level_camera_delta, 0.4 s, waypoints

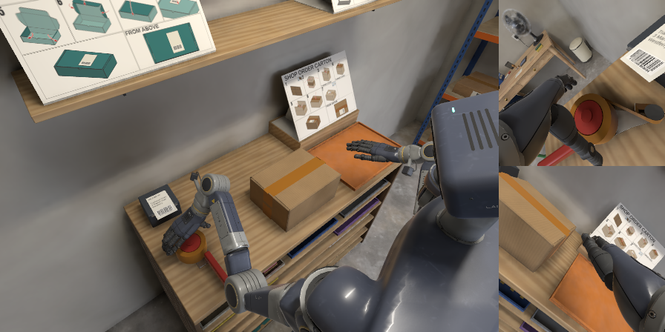R 445 780 786, -23 95 21, -72 -31 62, 29, tips 56 104 74, 27 143 97, 4 153 102, -18 144 98, -40 124 84. L -205 854 527, 0 100 0, 85 1 53, 96, tips 15 29 113, 21 -123 113, 4 -122 115, -13 -123 112, -29 -118 92. Base. Camera 932, 0 70 71, 100 0 0

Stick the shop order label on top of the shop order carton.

R500500500500500500499t500500500i500500501m500500500r500500500l500501499 L501459500500500500500t500500500i500500500m500500499r500499499l500498498 B500500500
